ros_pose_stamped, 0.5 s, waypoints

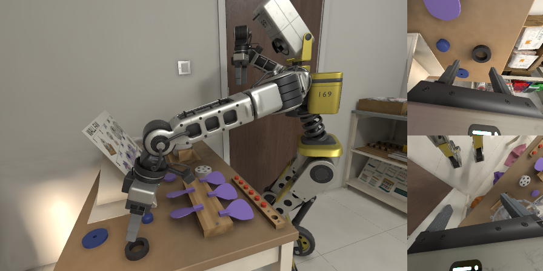R 275 48 343, 0 0 -100, 0 100 0, 110. L 359 736 69, 33 14 -93, -44 90 -2, 68. Base. Camera 54 1016 371, 39 -88 -28, -92 -39 -6
right_pose: {position: {x: 0.2751, y: 0.0484, z: 0.3429}, orientation: {x: 0.000, y: 1.000, z: 0.001, w: 0.000}}
right_gripper: {position: 0.1100}
left_pose: {position: {x: 0.3592, y: 0.7358, z: 0.0688}, orientation: {x: -0.222, y: 0.958, z: 0.033, w: 0.180}}
left_gripper: {position: 0.0679}
base: {forward: 0.0000, left: 0.0000, turn_left: 0.000}

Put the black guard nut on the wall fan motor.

right_pose: {position: {x: 0.2752, y: 0.0483, z: 0.3428}, orientation: {x: 0.000, y: 1.000, z: 0.000, w: 0.000}}
left_pose: {position: {x: 0.3582, y: 0.7505, z: 0.0542}, orientation: {x: -0.214, y: 0.958, z: 0.041, w: 0.184}}
